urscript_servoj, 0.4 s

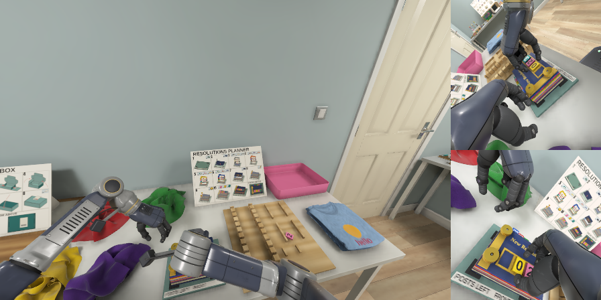R joints 4 48 -62 104 10 -107 63, 450 22 88, 1 0 -100, 100 -3 1, 22, tips 16 22 124, 15 73 126, 7 45 65, -10 41 57, -22 41 52. L joints 35 74 -69 64 102 -91 -73, 533 151 107, 0 0 -100, 18 98 0, 34, tips 15 -22 124, 23 -71 126, 6 -71 125, -10 -40 66, -22 -39 59. Torso joints 482. Base. Head -12 24. Camera 124 -18 618, 89 -19 -41, -21 -98 0
servoj([0.0712, 0.8354, -1.0908, 1.8227, 0.1784, -1.8725, 1.1079]) # right
rq_move(197) # right
set_thumb([0.016, 0.022, 0.124]) # right
set_index([0.015, 0.073, 0.126]) # right
set_middle([0.007, 0.045, 0.065]) # right
set_ring([-0.010, 0.041, 0.057]) # right
set_little([-0.022, 0.041, 0.052]) # right
servoj([0.6177, 1.2920, -1.2100, 1.1113, 1.7822, -1.5830, -1.2803]) # left
rq_move(164) # left
set_thumb([0.015, -0.022, 0.124]) # left
set_index([0.023, -0.071, 0.126]) # left
set_middle([0.006, -0.071, 0.125]) # left
set_ring([-0.010, -0.040, 0.066]) # left
set_little([-0.022, -0.039, 0.059]) # left
set_torso([0.482])
set_base([0.000, 0.000, 0.0000])
set_head([-0.2101, 0.4197])

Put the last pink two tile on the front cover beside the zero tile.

servoj([0.2528, 0.8225, -1.0793, 1.9339, 0.1777, -1.9692, 1.0999]) # right
rq_move(217) # right
set_thumb([0.015, 0.027, 0.124]) # right
set_index([0.015, 0.067, 0.125]) # right
set_middle([0.006, 0.044, 0.074]) # right
set_ring([-0.010, 0.040, 0.066]) # right
set_little([-0.021, 0.039, 0.060]) # right
servoj([0.6176, 1.2934, -1.2094, 1.1119, 1.7829, -1.5839, -1.2791]) # left
set_little([-0.021, -0.039, 0.060]) # left
set_base([0.000, 0.000, 0.0001])
set_head([-0.2101, 0.4182])
